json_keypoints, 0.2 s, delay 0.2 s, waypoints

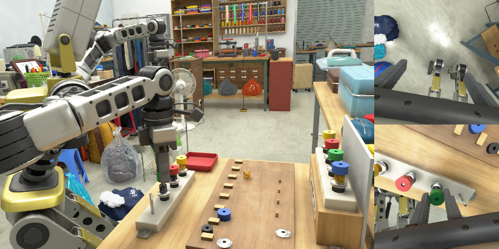R 208 -403 84, 0 0 -100, -11 -99 0, 27. L 404 199 212, 0 0 -100, 0 -100 0, 110. Base. Camera 32 -1014 377, 35 89 -27, 92 -38 -6
{"right": {"points": [208.2, -402.5, 204.0, 210.5, -379.4, 84.0, 205.5, -425.9, 84.0]}, "left": {"points": [403.7, 199.3, 332.1, 403.6, 134.1, 212.2, 403.6, 264.1, 212.0]}, "base": [0.0, 0.0, 0.000]}

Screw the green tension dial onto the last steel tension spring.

{"right": {"points": [208.2, -402.4, 196.0, 209.1, -392.7, 76.0, 206.9, -412.6, 76.0]}, "left": {"points": [403.8, 199.4, 332.7, 403.8, 134.2, 212.8, 403.7, 264.2, 212.6]}, "base": [-0.1, -0.1, -0.001]}
